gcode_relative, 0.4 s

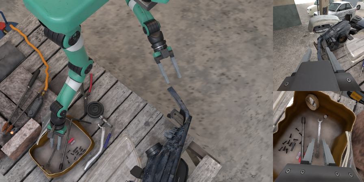R 68 -459 804, 20 -47 -86, -92 -39 0, 24. L 295 100 1063, 85 -29 -44, -32 -95 2, 50. Base. Camera 650 -521 2559, -26 28 -92, 72 70 1

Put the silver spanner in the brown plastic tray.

T1 G91 G1 X-0.7 Y1.1 Z63.0 A-6.0 B-2.6 C0.1 S23.5
